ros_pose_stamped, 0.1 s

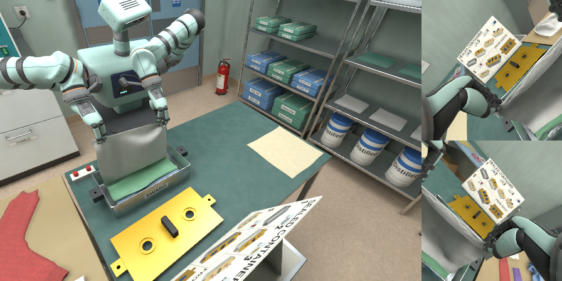R 501 -273 1080, 0 0 -100, 100 0 0, 0, tips 13 35 103, 19 45 105, 4 44 104. L 509 -80 1062, 1 0 -100, -100 0 -1, 0, tips 11 -34 104, 20 -39 105, 3 -44 105. Base. Camera 1072 -375 1517, -55 53 -65, 65 76 6
right_pose: {position: {x: 0.5012, y: -0.2733, z: 1.0797}, orientation: {x: 0.707, y: 0.707, z: 0.000, w: 0.001}}
right_gripper: {position: 0.0000}
right_thumb: {thumb_x: 0.0130, thumb_y: 0.0349, thumb_z: 0.1032}
right_index: {index_x: 0.0187, index_y: 0.0447, index_z: 0.1050}
right_middle: {middle_x: 0.0037, middle_y: 0.0436, middle_z: 0.1041}
left_pose: {position: {x: 0.5093, y: -0.0798, z: 1.0625}, orientation: {x: -0.708, y: 0.706, z: -0.002, w: 0.003}}
left_gripper: {position: 0.0000}
left_thumb: {thumb_x: 0.0111, thumb_y: -0.0336, thumb_z: 0.1041}
left_index: {index_x: 0.0203, index_y: -0.0395, index_z: 0.1047}
left_middle: {middle_x: 0.0033, middle_y: -0.0440, middle_z: 0.1052}
base: {forward: 0.0000, left: 0.0000, turn_left: 0.000}

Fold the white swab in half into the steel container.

right_pose: {position: {x: 0.5153, y: -0.2740, z: 1.0663}, orientation: {x: 0.707, y: 0.707, z: 0.002, w: 0.004}}
right_thumb: {thumb_x: 0.0146, thumb_y: 0.0464, thumb_z: 0.0990}
right_index: {index_x: 0.0169, index_y: 0.0357, index_z: 0.1009}
right_middle: {middle_x: 0.0038, middle_y: 0.0406, middle_z: 0.1023}
left_pose: {position: {x: 0.5223, y: -0.0798, z: 1.0490}, orientation: {x: -0.708, y: 0.706, z: -0.003, w: 0.004}}
left_thumb: {thumb_x: 0.0142, thumb_y: -0.0495, thumb_z: 0.0979}
left_index: {index_x: 0.0160, index_y: -0.0289, index_z: 0.1001}
left_middle: {middle_x: 0.0038, middle_y: -0.0382, middle_z: 0.1026}
base: {forward: -0.0001, left: 0.0002, turn_left: 0.000}
